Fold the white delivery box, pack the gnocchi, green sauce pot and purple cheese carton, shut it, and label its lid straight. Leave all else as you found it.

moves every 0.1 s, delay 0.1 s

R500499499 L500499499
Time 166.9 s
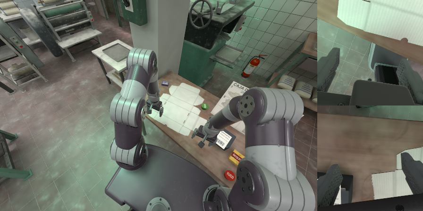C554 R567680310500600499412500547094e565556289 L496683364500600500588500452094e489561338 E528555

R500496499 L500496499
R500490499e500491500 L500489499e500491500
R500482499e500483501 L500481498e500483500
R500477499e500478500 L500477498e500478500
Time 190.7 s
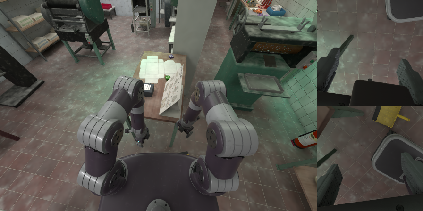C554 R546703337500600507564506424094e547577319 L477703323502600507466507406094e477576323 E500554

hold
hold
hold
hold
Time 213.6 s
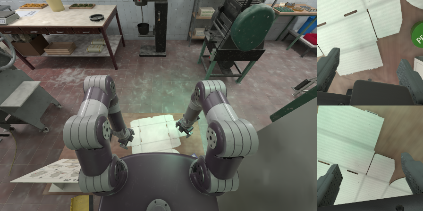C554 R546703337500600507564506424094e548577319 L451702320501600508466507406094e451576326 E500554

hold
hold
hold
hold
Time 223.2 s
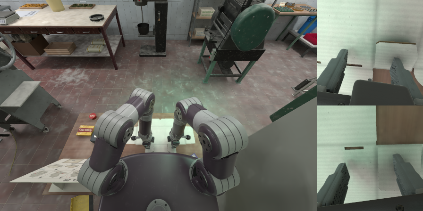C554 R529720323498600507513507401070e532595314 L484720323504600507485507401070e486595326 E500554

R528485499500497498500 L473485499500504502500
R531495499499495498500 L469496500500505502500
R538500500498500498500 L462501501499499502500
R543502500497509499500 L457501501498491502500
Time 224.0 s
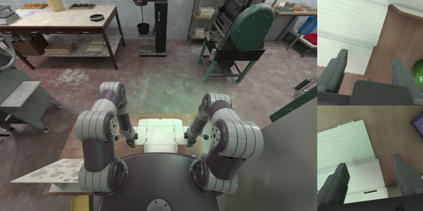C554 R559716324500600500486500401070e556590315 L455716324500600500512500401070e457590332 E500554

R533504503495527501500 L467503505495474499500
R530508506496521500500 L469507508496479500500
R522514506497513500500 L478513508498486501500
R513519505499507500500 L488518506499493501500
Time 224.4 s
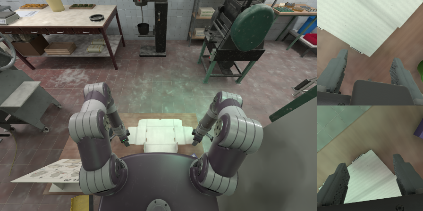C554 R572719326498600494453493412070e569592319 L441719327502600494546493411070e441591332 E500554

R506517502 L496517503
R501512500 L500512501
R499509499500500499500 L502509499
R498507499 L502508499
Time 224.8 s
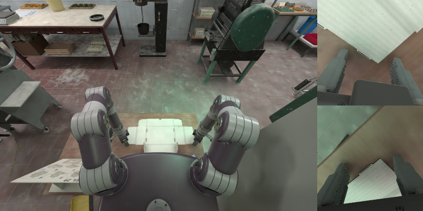C554 R574726327497600493449493414070e572600320 L439726328502600492549493413070e438598333 E500554

R496504500 L503505499
R494503499 L506502499
R491503499 L509502500
R490502500 L509502500
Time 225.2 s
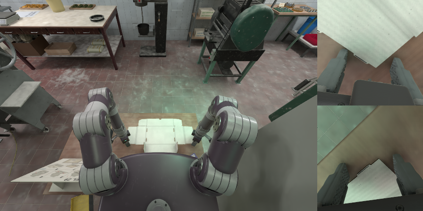C553 R572727328499600494448494415070e570601322 L442728329501600494550494414070e441601335 E500554

R493502499
Re505499527
R494502496e506500527 L504501498
Re506500527
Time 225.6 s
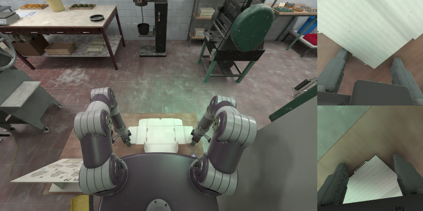C554 R572727329499600495447495416072e569601322 L442727329500600494552495415072e442600335 E500554

hold
hold
hold
R493502495498498502507
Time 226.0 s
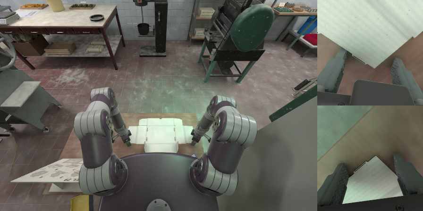C554 R572727329500600495448495415073e570601322 L442727329500600494549495413073e442600335 E500554

L504501496499500498507
R493502493498499502500
hold
R493501494 L503500496
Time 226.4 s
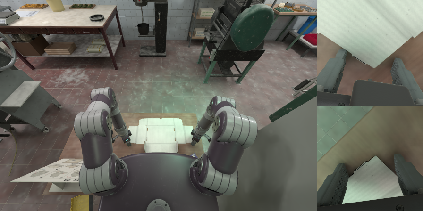C554 R572727329500600495448496415073e569602321 L442728329499600495549496413073e443600334 E500554

R495498496 L503498497
R495495497 L503495498
R495493497 L503493498
R495491496 L503491497
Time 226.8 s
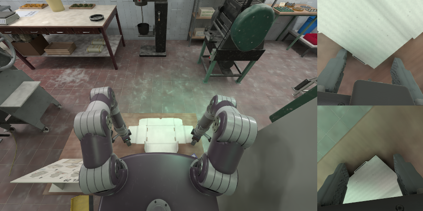C554 R572726329500600494447495415072e569600321 L442726329500600494552494414072e442600334 E500554

R493489495 L504489497
R492488496 L506488497
R490487496 L507487497
R487487496 L509486497
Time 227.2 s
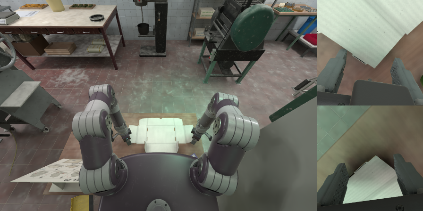C554 R571720330500600495447496415072e568594321 L444720330500600495549495413072e444593334 E500554

R484488496 L512487496
R482490495 L515488496498500499500
R479492495497498502500 L517491496
R476493495 L520494496497499499500
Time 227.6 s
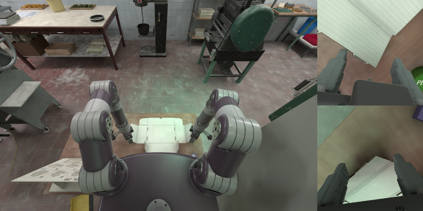C553 R565713330501600496447497415071e563588320 L450713330500600495548496413072e450586332 E500554

R474496495496497502500 L522497496
R472500495496498501500 L523500496497500500500
R472505496 L523505495497501500500
R478508495 L519508495
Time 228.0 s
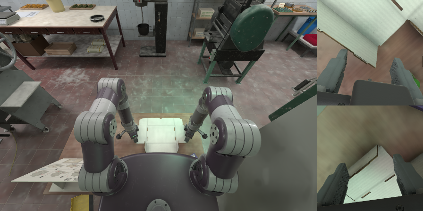C553 R556710331501600497449498414070e556584320 L459710331499600496550497413071e458583332 E500554

R489508495 L510508495
R503506495 L496507495
R517504495 L481505495
R525504495496500501500 L473504495
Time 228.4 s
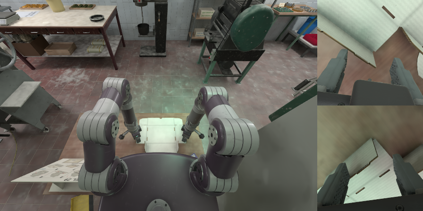C553 R553710330500600496450497414070e552584320 L461710330499600497549497413070e463583331 E500554

R526504495 L473504495496500499500
R519502502 L481501502496500499500
R508498515 L492497516
R498497532 L502496533
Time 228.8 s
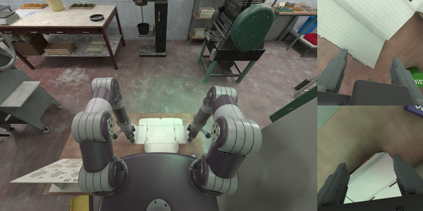C554 R563710331499600494450494414070e561585319 L452710331500600493549494413070e452583331 E500554

R491500548 L510500549
R486508554 L514507554
R483518549 L517517549
R484525536 L515525536
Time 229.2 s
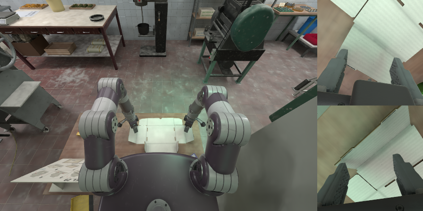C554 R558713352500600492450493414070e557590326 L456713352500600492549493413070e455587335 E500554

R490528519501500500500 L510529519501500501500
R495525506 L505526506
R498518500 L502518500
R498512498 L501512499
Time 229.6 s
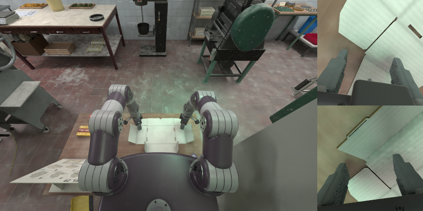C554 R554724359500600492450493414070e554604331 L460724359499600492549493413070e459600338 E500554

R498509499 L501509499
R498507499 L502507499
R496504500 L504504499
R493502500 L507502499
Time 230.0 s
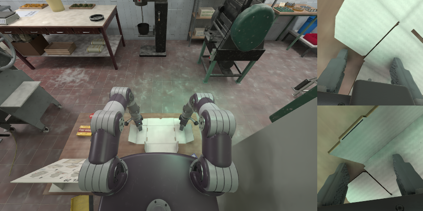C554 R554727359500600493449494414070e553608332 L461728359499600493549494413070e460605340 E500554

R490502500 L509502500
R491502500499499500500 L508502500
hold
R493502500
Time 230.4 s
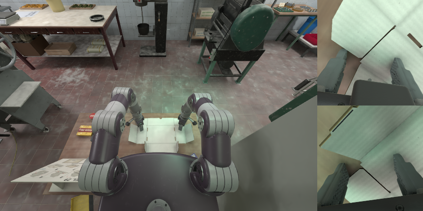C554 R552727360502600493447495415071e551608333 L463728360498600493551495414072e462605340 E500554

hold
hold
R495500500 L505499500
R496497500 L504497500
